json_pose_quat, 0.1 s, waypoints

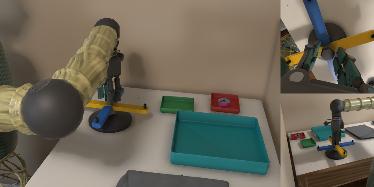R 543 -145 106, -1 0 -100, 50 -87 -1, 46. Base. Camera 442 -1163 614, 18 88 -44, 98 -20 1
{"arm": {"position": [0.543, -0.145, 0.106], "rotation": [0.003, -0.967, -0.256, 0.003], "gripper": 0.046}, "base": [0.000, 0.000, 0.000]}

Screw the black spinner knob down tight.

{"arm": {"position": [0.544, -0.145, 0.106], "rotation": [0.003, -0.964, -0.265, 0.003]}}
